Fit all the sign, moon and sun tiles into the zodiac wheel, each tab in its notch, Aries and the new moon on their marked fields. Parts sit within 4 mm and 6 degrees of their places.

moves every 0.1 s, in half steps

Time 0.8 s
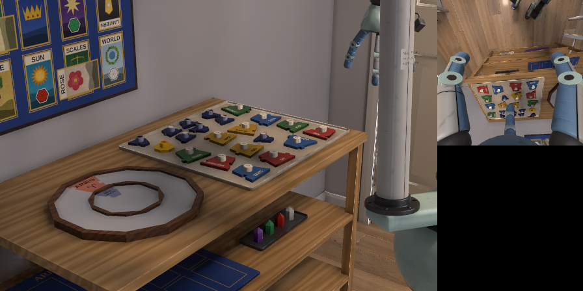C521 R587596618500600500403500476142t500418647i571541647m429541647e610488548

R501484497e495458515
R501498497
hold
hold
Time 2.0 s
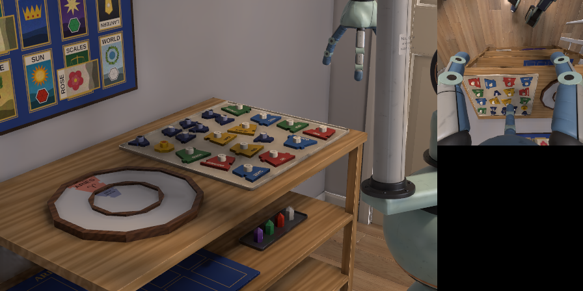C521 R573595623500600499407500464142t500418647i571541647m429541647e605483557

B536506565
B539507571
B541508574
B542508575
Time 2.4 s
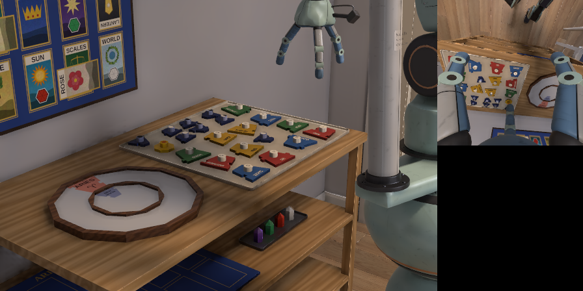C521 R548595628500600499416500445142t500418647i571541647m429541647e593483570

B542508575
B538507569
B535506565
B530505555
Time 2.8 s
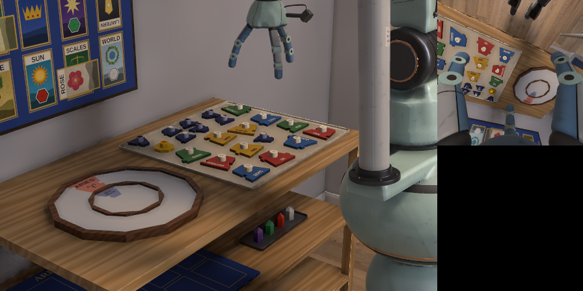C521 R522595628501600499430500429142t500418647i571541647m429541647e578483580

B526504546
B519503534
B512502522
B505501510
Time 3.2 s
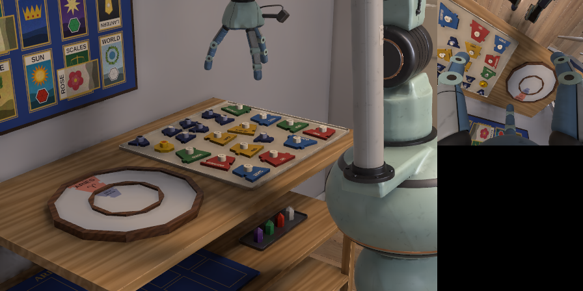C521 R511595626501600499437500423142t500418647i571541647m429541647e570483584

hold
hold
hold
hold
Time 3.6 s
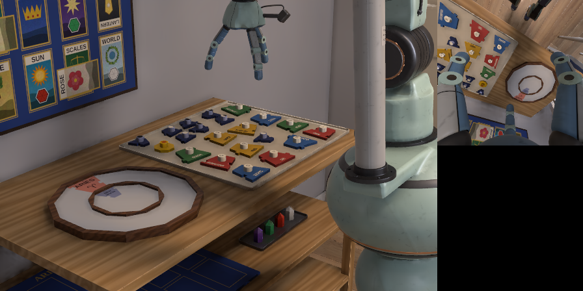C521 R511595625500600499437500423142t500418647i571541647m429541647e570483584

hold
hold
hold
R504504507t500511500i491495500m509495500
R512512516t500512500i490494500m510494500
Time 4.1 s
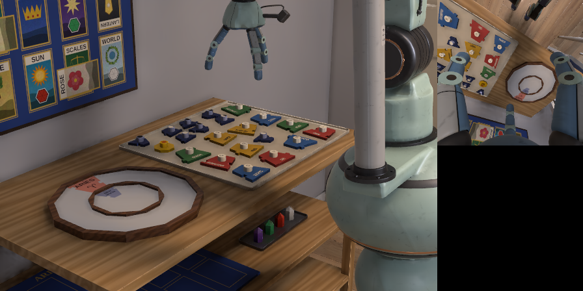C521 R511595626500600499437500423141t500421647i568539647m432539647e569483584

R528528537t500510499i491495499m509495499
R543542558t500507499i491495499m509495499
R557554576t500506500i490494500m510494500
R566562586t500506500i489494500m511494500
